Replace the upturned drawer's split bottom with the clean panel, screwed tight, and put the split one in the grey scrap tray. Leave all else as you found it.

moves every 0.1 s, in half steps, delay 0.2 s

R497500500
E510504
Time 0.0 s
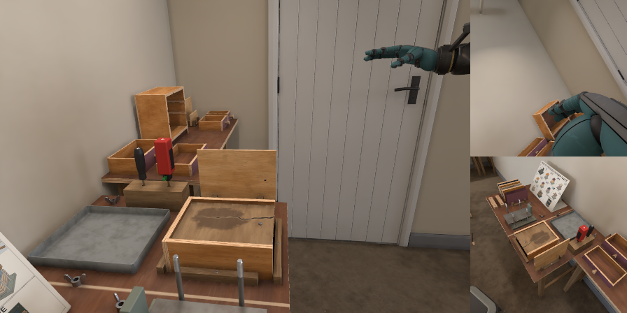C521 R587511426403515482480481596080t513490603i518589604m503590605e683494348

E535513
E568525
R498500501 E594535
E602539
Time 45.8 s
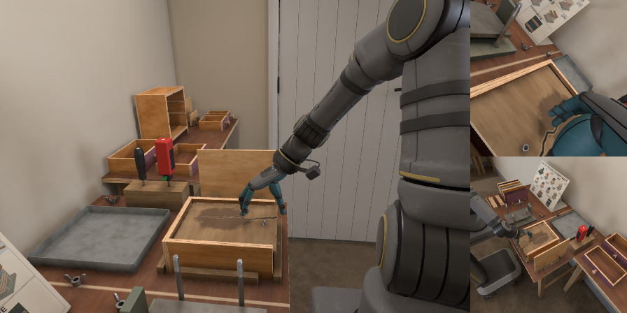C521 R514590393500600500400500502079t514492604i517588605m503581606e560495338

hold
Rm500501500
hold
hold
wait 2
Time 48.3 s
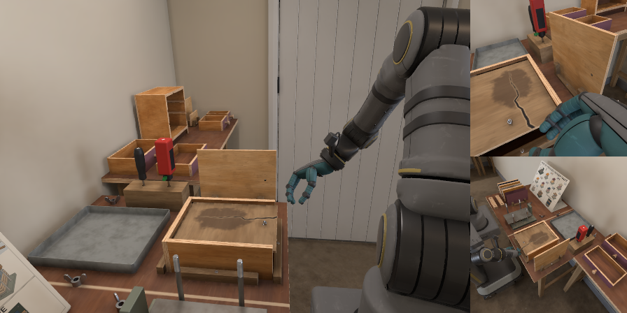C521 R535587400456565439443532575021t513523604i517556605m504556605e568502349

R513512495453548506500i500504501
R509514492453548506500e514506504
R506514490453548506500
R503516489453548506500
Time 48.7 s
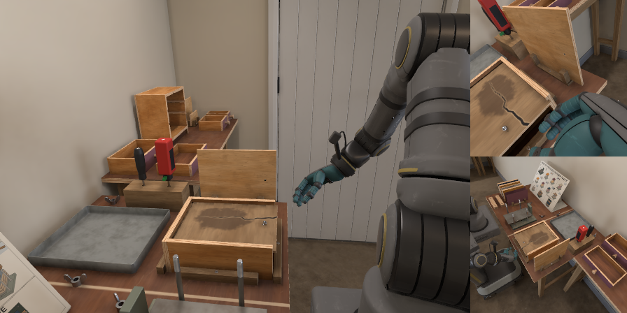C521 R538588400436546439464552577020t513523604i518556605m504556605e570503350

R500518484453546506500
R497520483453546506500
R493522479453546506500
R488522479453548506500
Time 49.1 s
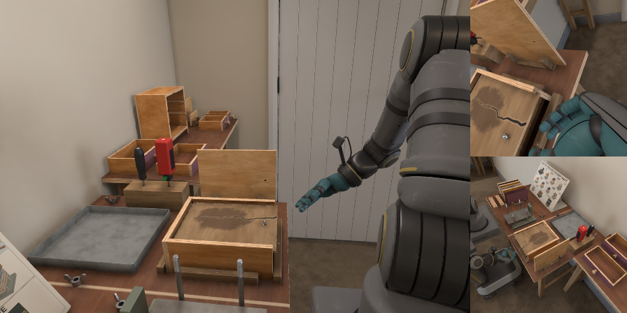C521 R538591399418527449482572568022t513522604i517557605m504557605e571504351

R486524476452548505500
R486524476452548505500
R483524475451546507500
R483522475451546507500
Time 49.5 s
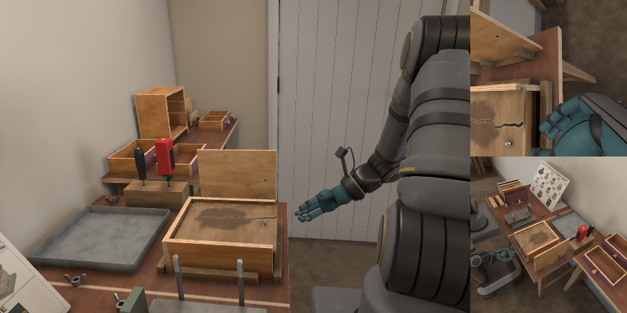C521 R537594396406512468495588548022t513522604i517557605m504557605e571504350

R483522475451546507500
R483522475455546505500
R485518478462540506500
R488514484470530504500
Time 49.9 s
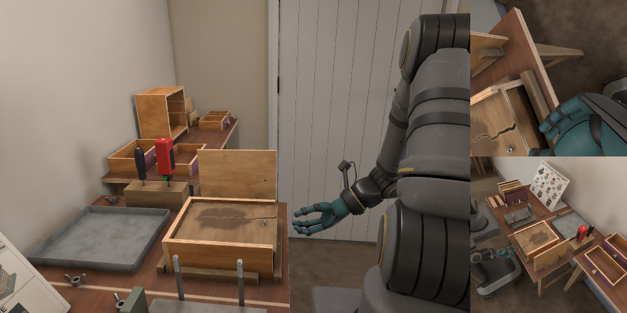C521 R534598392400502493501598521022t513522604i517557605m504557605e571503350

R492508491480518502500
hold
hold
hold
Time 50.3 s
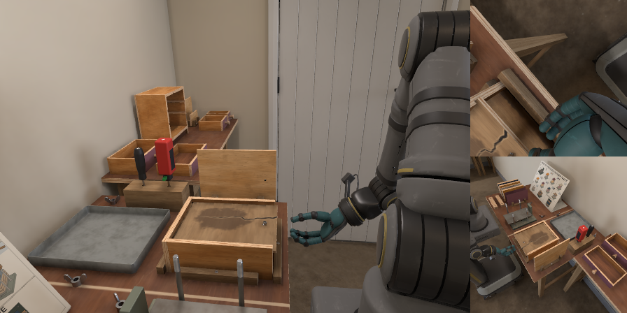C521 R532600390401500513500600501022t513522604i517557605m504557605e570502349

hold
hold
R497500499
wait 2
R488498500
R478498501
R463498503
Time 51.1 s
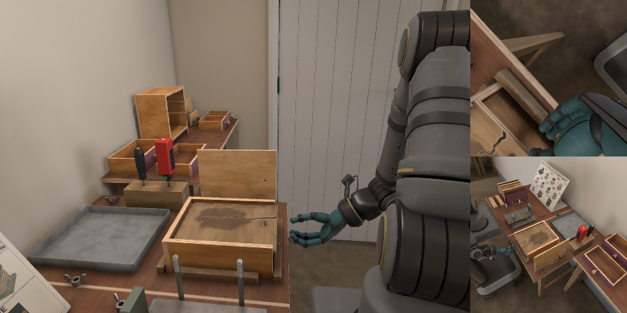C521 R532600390401500514500600500022t513522604i517557605m504557605e570502349

R455500505
R451500507
R451500507e493502504
R457498506501500502500
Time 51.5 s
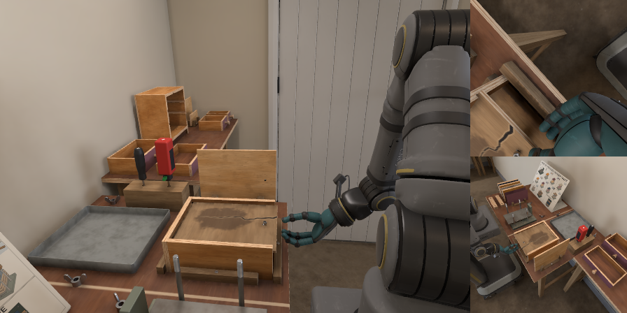C521 R526600390401501514501600500022t513522604i517557605m504557605e568502349

R467500503
R480500502
hold
hold
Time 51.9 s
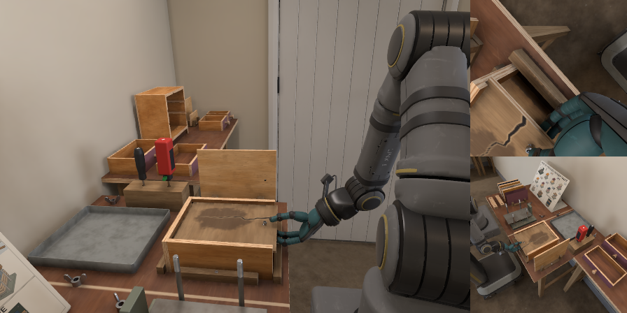C521 R520600391401500514500600500022t513522604i517557605m504557605e567502350

Rt500502500i500497500m500498500
Rt500505500i500494500m500495500
hold
Ri500494500m500495500
Rt500503500i500494500m500495500
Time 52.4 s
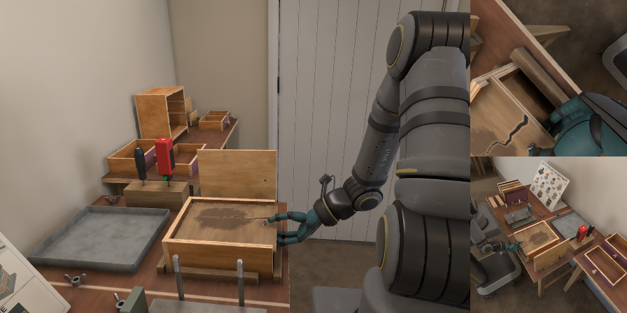C521 R519600391401500514500600501018t513524604i517554606m504555605e567502350

Rt500503500i500494500m500495500
Rt500503500i500493499m500495500
Rt500503500i500499499m500495500
R497498499t500504500i500500499m500495500
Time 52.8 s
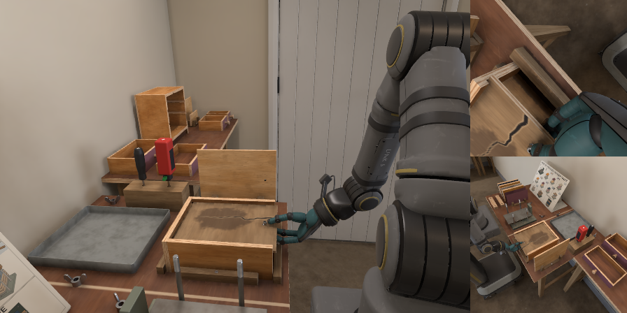C521 R519600391401500514500600501008t513528604i518548606m504549605e567502350

Rm500500499
Rt500505498i500494498m500497498
Rt501515494i499486495m500493496
Rt503524488i498480491m501489494
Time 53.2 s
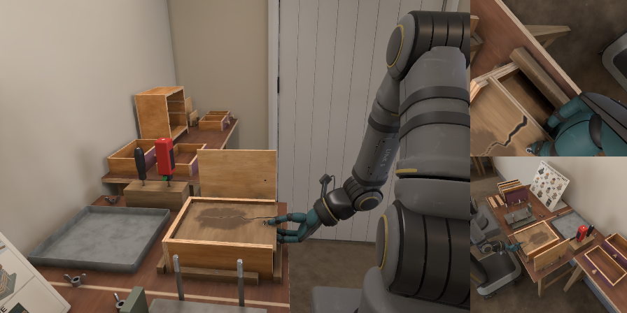C521 R519600391401500514500600501003t513531605i518547605m503547606e567502350

Rt503525487i498480490m501489494
Ri498480490m501489494
hold
hold
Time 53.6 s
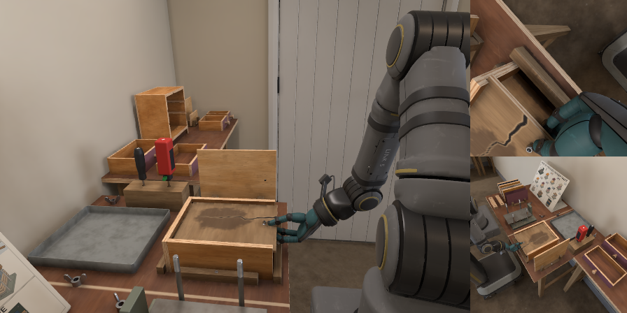C521 R519600391401500514500600500000t513533604i518545605m505546605e566502350

R515500498
R535500496
R565500493
R586498490
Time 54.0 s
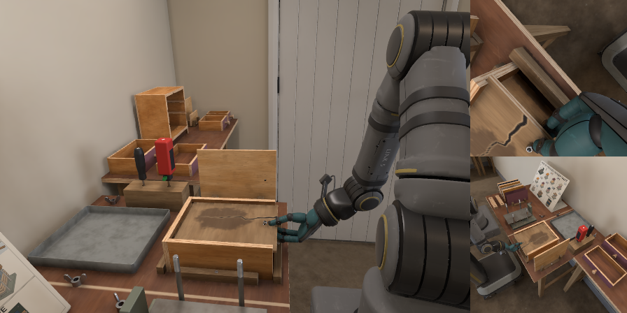C521 R520600391401500514500600500000t513532603i518545605m506545605e567502350

R600498486
R609498486
R614500485
R616500484
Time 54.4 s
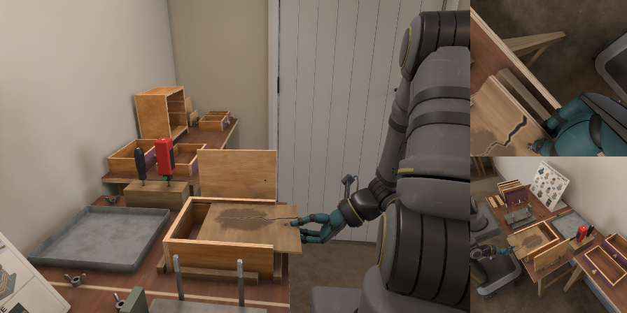C521 R534600389401500514500600501000t513532604i518545605m506545605e570502349

R616500484
R611500485
R605500486500498507500t504526487e550528503
R599500487501498513500
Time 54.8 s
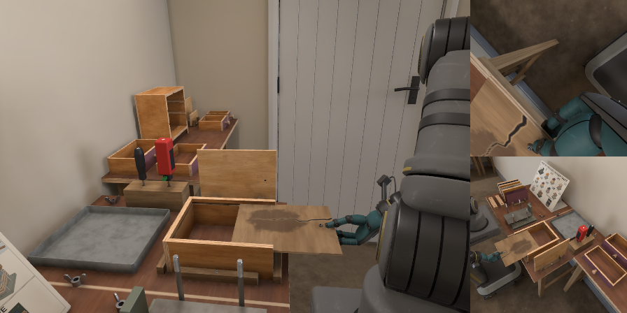C521 R554600387401500514500600501000t513532604i518544605m506545605e576504349

R592500487501500522500
R583494487502500524500
R564474491503500521500
R538448494502500515500
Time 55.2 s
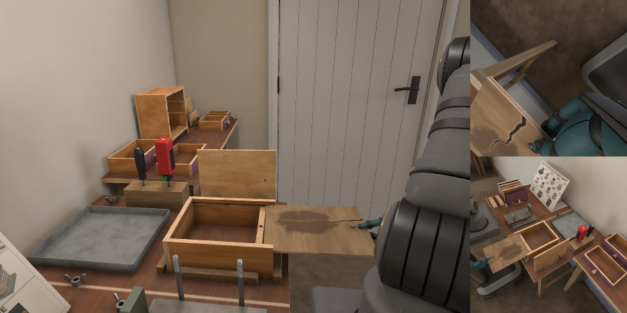C521 R571600385401491514492600501000t514532604i518544605m506545605e585510350

R504422500
R474408503500500504500t504528486i498484492m498491496
R436418509
R404434514
